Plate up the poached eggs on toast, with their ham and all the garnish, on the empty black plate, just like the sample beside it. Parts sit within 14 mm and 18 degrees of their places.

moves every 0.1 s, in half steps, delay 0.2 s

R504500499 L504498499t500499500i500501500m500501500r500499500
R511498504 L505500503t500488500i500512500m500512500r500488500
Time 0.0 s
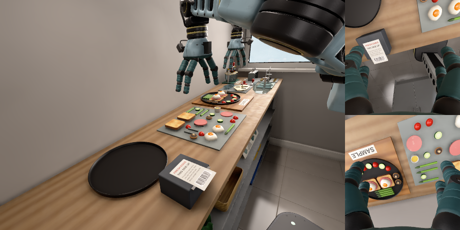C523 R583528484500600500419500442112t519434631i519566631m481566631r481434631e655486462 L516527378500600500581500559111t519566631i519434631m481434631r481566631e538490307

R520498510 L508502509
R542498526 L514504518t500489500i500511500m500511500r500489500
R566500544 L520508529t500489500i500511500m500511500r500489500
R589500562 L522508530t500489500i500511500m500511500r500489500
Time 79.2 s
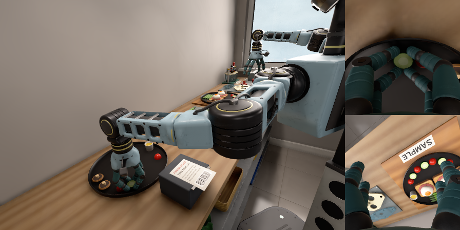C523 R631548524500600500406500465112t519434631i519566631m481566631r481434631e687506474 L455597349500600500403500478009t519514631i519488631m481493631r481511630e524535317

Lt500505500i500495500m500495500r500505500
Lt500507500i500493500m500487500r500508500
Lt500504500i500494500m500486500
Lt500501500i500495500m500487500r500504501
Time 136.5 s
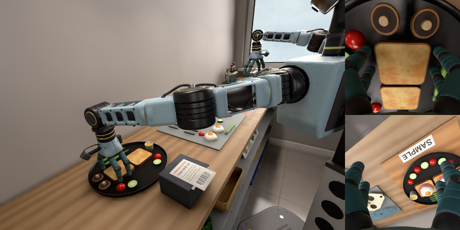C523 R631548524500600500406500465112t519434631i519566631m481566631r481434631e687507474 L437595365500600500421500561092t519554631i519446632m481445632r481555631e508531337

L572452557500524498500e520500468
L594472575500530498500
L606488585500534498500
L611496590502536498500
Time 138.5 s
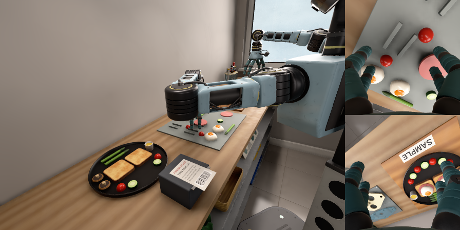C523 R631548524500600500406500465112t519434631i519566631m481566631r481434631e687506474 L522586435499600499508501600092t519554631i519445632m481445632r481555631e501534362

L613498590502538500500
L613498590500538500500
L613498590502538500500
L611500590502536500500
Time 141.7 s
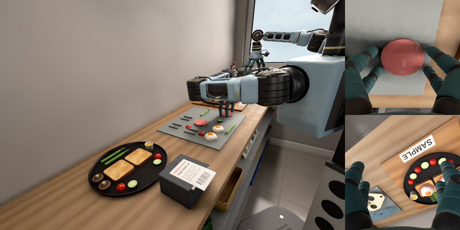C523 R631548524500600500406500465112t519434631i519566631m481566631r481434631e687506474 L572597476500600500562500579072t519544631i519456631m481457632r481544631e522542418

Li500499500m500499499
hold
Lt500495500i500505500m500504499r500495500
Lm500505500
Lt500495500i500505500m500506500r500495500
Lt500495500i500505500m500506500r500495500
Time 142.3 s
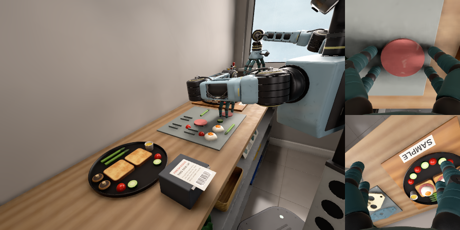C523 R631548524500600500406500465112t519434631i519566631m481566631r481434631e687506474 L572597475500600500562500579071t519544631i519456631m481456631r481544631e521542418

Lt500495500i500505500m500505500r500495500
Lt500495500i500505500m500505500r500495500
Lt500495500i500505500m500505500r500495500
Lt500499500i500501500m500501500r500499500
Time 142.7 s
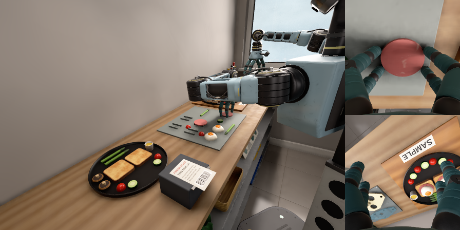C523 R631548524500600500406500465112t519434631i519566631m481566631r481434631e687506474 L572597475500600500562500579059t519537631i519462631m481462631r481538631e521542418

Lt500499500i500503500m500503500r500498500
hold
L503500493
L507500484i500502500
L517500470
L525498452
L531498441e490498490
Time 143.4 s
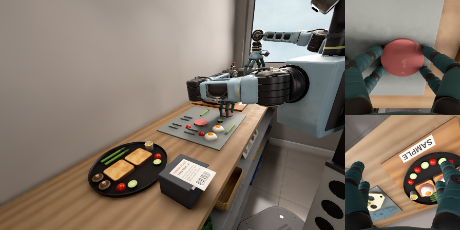C523 R631548524500600500406500465112t519434631i519566631m481566631r481434631e687506474 L573597474500600500562500579058t519537631i519462631m481462631r481538631e521542417

L536498434e490498490
L538500432m500502500e492500491
L538500432e495504493
L538500432498498498500e497506494
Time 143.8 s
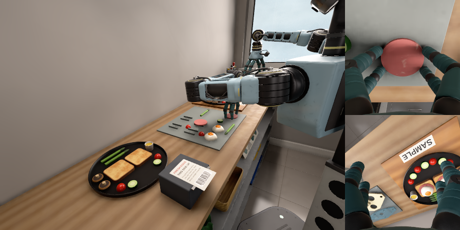C523 R631548524500600500406500465112t519434631i519566631m481566631r481434631e687507474 L578596465500600501562499579058t519537631i519462631m481463631r481538631e519542415

L538500434e500504498
L533500441
L525500452
L516500468
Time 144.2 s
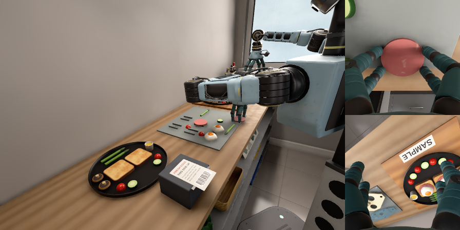C523 R631548524500600500406500465112t519434631i519566631m481566631r481434631e687506474 L584597453500600500561499579058t519537631i519463631m481463631r481538631e518542414

L509500482
hold
hold
hold
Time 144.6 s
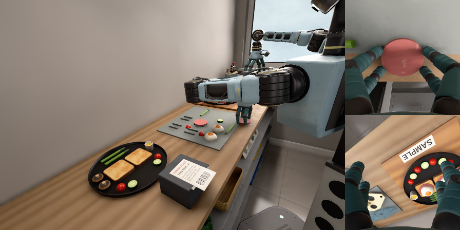C523 R631548524500600500406500465112t519434631i519566631m481566631r481434631e687506474 L587597448501600500561500579058t519537631i519462631m481463631r481538631e518542414

Li500501500
Lt500499500m500501500r500499500
Lt500501500i500499500m500499500r500501500
Lt500504500i500496500m500496500r500504500
Lt500506500i500494500m500494500r500506500
Lt500511500i500490500m500490500r500510500
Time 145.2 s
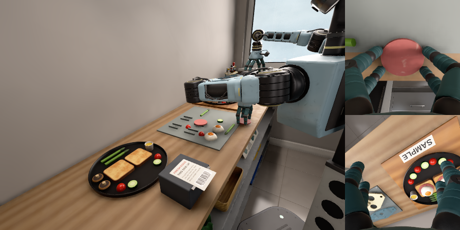C523 R631548524500600500406500465112t519434631i519566631m481566631r481434631e687506474 L587597448501600500561500579061t519538631i519461631m481462631r481539631e518542414

Lt500508500
hold
hold
hold
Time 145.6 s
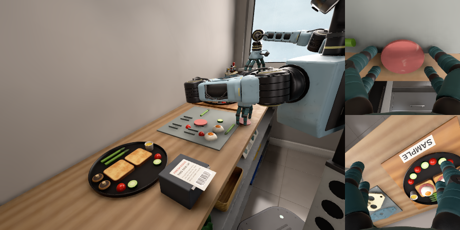C523 R631548524500600500406500465112t519434631i519566631m481566631r481434631e687506474 L587597448501600500561500579080t519548631i519452631m481452631r481548631e518543414

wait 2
L500498498502500502500
L498498500506500509500
L494498503511500516500
L491496506517500525500
L489498508522500528500
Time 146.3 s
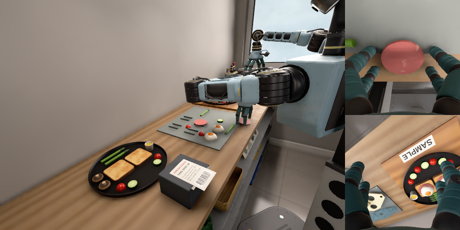C523 R631548524500600500406500465112t519434631i519566631m481566631r481434631e687506474 L587596449497600503561500579080t519548631i519452631m481452631r481548631e519542415

L489502506522500528500
L491506504517500523500
L494506501511500514500
hold
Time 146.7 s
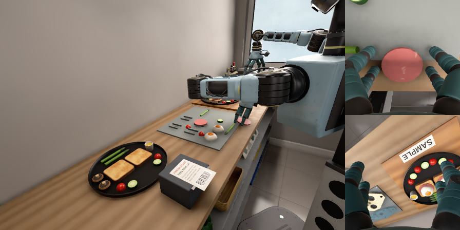C523 R631548524500600500406500465112t519434631i519566631m481566631r481434631e687506474 L585597450481597514561500579080t519548631i519452631m481452631r481548631e522540419

hold
hold
Lt500495500i500504500m500505500r500496500
hold
Lt500495500i500504500m500505500r500495500
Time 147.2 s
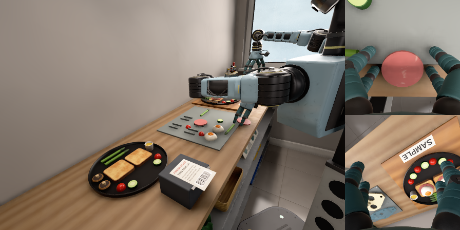C523 R631548524500600500406500465112t519434631i519566631m481566631r481434631e687506474 L584597451478596517561500579080t519548631i519452631m481452631r481548631e523540419

Lt500497500i500504500m500504500r500495500
Lt500497500m500504500
Lt500497500i500505500m500505500r500495500
Lt500496500i500505500m500507500r500494500
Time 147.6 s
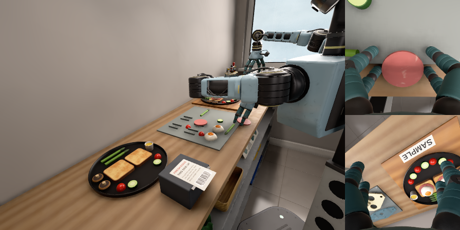C523 R631548524500600500406500465112t519434631i519566631m481566631r481434631e687506474 L584597451478596517561500579069t519542631i519457631m481457631r481544631e523540419

Lt500501500i500501500m500502500r500498500
Lt500501500r500498500
Lt500502500r500497500
hold
Lr500496500
Lm500503500
L500492498r500496500
L500482498r500495500
L496466499500502502500
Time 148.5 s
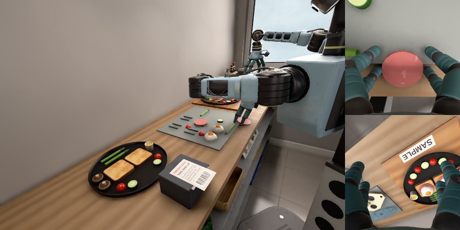C523 R631548524500600500406500465112t519434631i519566631m481566631r481434631e687506474 L584597451478596516561500579066t519541631i519459631m481457631r481543631e523540419

L491450496m500504500
L475440495500506500500r500495500
L453436491500512498500
L424448488498518498500m500505500
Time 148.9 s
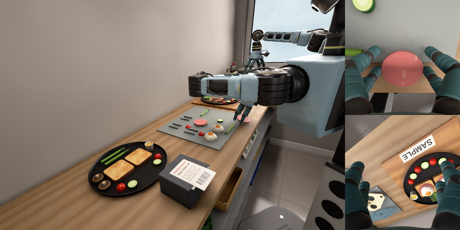C523 R631548524500600500406500465112t519434631i519566631m481566631r481434631e687506474 L583591451478596517562500579066t519541631i519459631m481457631r481543631e522536418

L397464483498524498500r500494500
L378482479496528499500
L367492477495530497500m500506500
L364498473496532499500
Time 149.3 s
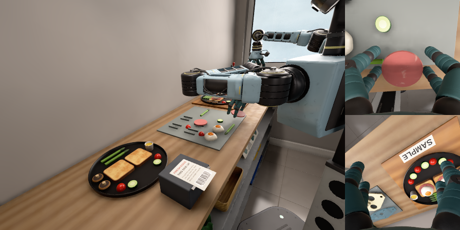C523 R631548524500600500406500465112t519434631i519566631m481566631r481434631e687506474 L570583449481597518570500571066t519541631i519459631m481457631r481542631e509533403

L364500471498532498500
L365500467498532498500
L364498463496532499500m500507500r500494500
L366498459496534499500
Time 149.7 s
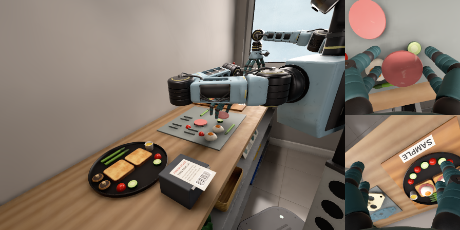C523 R631548524500600500406500465112t519434631i519566631m481566631r481434631e687506474 L547583445487597519582500557066t519541631i519459631m481457631r481542631e501533376

L369498454496534501500
L372500450496534501500m500507500
L373498445496534501500r500493500
L376498439496534501500
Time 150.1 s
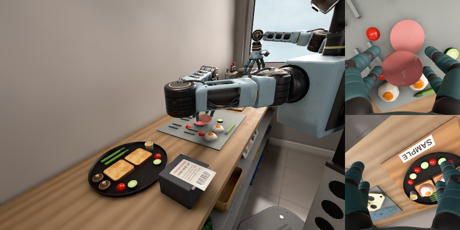C523 R631548524500600500406500465112t519434631i519566631m481566631r481434631e687506474 L524583439492598519592499540066t519541631i519459631m481458631r481542631e502533354

L379498434494534501500m500507500e522498433
L382498429494534501500m500508500e522502445
L384498427494534501500e521504453
L387498422494534501500e519502460
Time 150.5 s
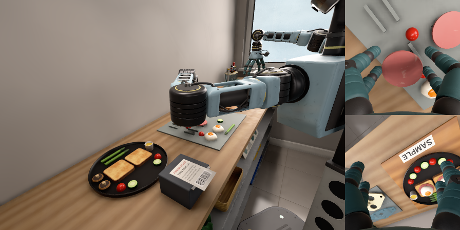C523 R631548524500600500406500465112t519434631i519566631m481566631r481434631e687507474 L502583429497598518598500521066t519541631i519459631m481458631r481542631e506532341

L390498417494534501500e516502468
L393498413494534501500
L395500410494534501500
L399500410494534501500r500492500
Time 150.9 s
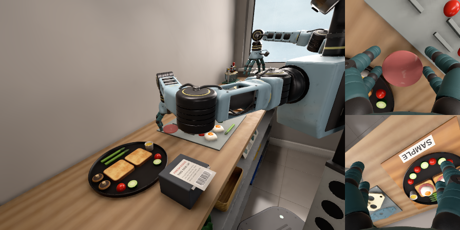C523 R631547524500600500406500465112t519434631i519566631m481566631r481434631e687507474 L483583416500599516600500501066t519541631i519459631m481458631r481542631e509532335

L400498407494532503500
L410506414494530503500
L420520424496526503500
L440536440496520503500m500508499r500492499
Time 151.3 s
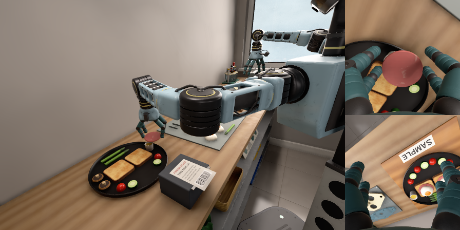C523 R631548524500600500406500465112t519434631i519566631m481566631r481434631e687507474 L465583400503599513598499482066t519541631i519459631m481458631r481542631e510532333

L462546461496514503500
L480548479
L492542491498504502500m500509500
L500530498e496508503
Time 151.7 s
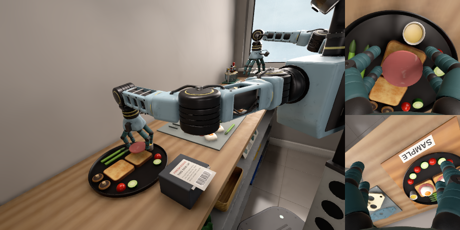C523 R631548524500600500406500465112t519434631i519566631m481566631r481434631e687507474 L454589391504599511596499471066t519541631i519459631m481458631r481542631e510532334

Lr500492500
hold
hold
hold
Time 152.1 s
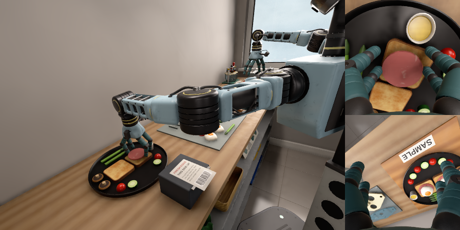C523 R631548524500600500406500465112t519434631i519566631m481566631r481434631e687507474 L453594390503599511595500470066t519541631i519459631m481458631r481542631e510533334

Lr500491500
hold
L504496501
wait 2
L504498499
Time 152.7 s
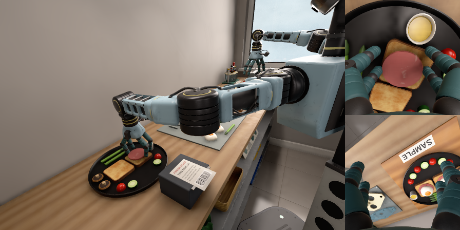C523 R631548524500600500406500465112t519434631i519566631m481566631r481434631e687507474 L454594390503599511595500470066t519541631i519459631m481458631r481542631e510533334

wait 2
Lt500506500i500493500m500502501r500498501
Lm500501501r500499501
Lm500500501r500500501
Lm500499500r500500501
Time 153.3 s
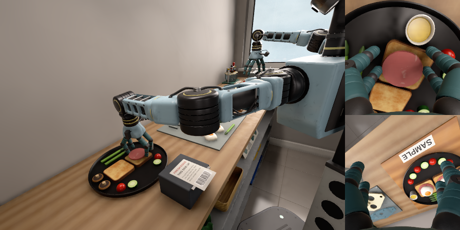C523 R631548524500600500406500465112t519434631i519566631m481566631r481434631e687507474 L454594390503599511595500470074t519546631i519455631m481457632r481543631e510532334

Lr500501501
Lm500499500r500501500
L502492500m500498500r500502500
L504480499m500497500r500503500
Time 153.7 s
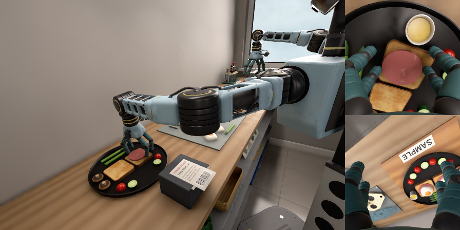C523 R631548524500600500406500465112t519434631i519566631m481566631r481434631e687507474 L454594390503599510595500470078t519547631i519453631m481456632r481544632e510532334

L509462504m500497499r500503499
L521442512
L541438531498498500500
L565450551496496501500m500499500
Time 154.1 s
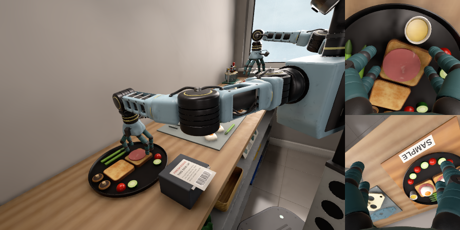C523 R631548524500600500406500465112t519434631i519566631m481566631r481434631e687507474 L455589391503599511595500470078t519547631i519453631m481454631r481546632e510532333

L587470569496494501500
L601486578496492501500
L606496583496492501500
L608498585496492499500
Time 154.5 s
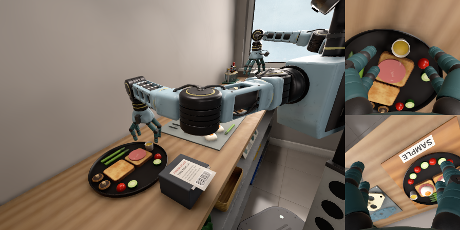C523 R631548524500600500406500465112t519434631i519566631m481566631r481434631e687507474 L467582401502600508596501473078t519547631i519453631m481453631r481547631e510531333

L609500587496494499500
L611500586498494498500
L611500586498494500500
L610498585498492500500
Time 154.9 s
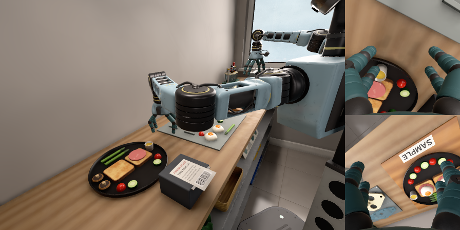C523 R631548524500600500406500465112t519434631i519566631m481566631r481434631e687507474 L485582416501600505597500477078t519547631i519453631m481452631r481547631e507531339

L610498585496492499500
L608498585496492499500
Re498502502 L608502585496494499500e477504600
L604504582498494500500
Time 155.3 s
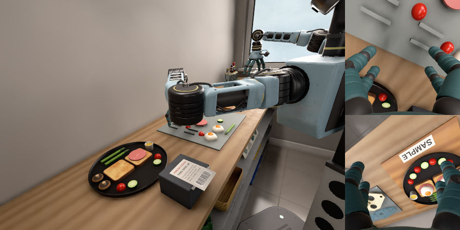C523 R631548524500600500406500465112t519434631i519566631m481566631r481434631e687507474 L504582430500600503598500482078t519547631i519453631m481452631r481547631e502533352

L598508577498494500500
L591514570498494500500
L577514558498494498500
L557512542
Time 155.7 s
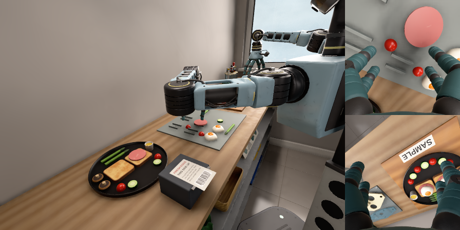C523 R631548524500600500406500465112t519434631i519566631m481566631r481434631e687507474 L521584444500600501599500485078t519547631i519453631m481452631r481547631e500533369

L536508526
hold
hold
hold
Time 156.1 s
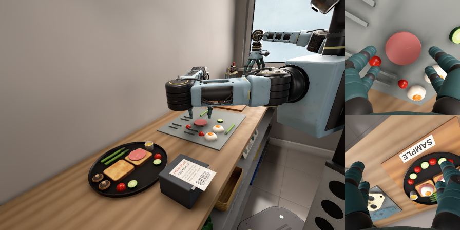C523 R631548524500600500406500465112t519434631i519566631m481566631r481434631e687507474 L528586450500600500599500487078t519547631i519453631m481452631r481547631e501534378

hold
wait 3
L499500496
hold
hold
